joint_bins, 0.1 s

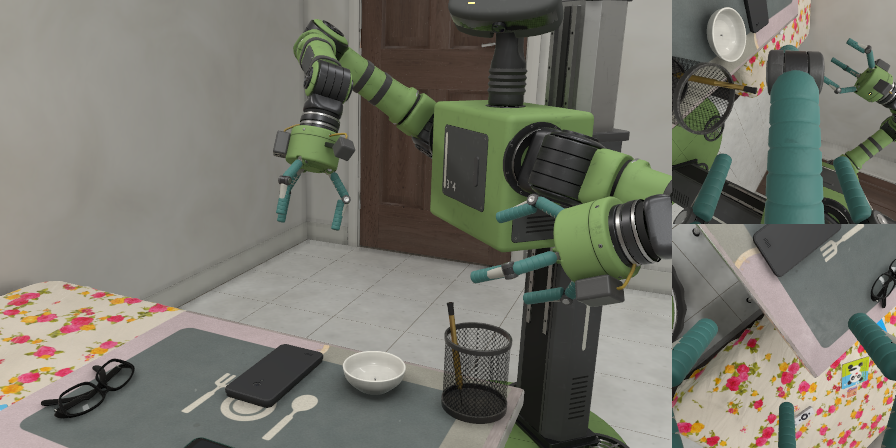R joints 127 15 -108 106 -75 55 -45, 450 73 176, 31 31 -90, 64 63 44, 102. L joints 109 123 -92 108 146 -84 51, 295 400 200, 46 -78 -42, 61 -7 79, 102. Torso joints 392. Camera 683 1007 446, -29 -92 -27, -95 30 0

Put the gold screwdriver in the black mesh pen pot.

done
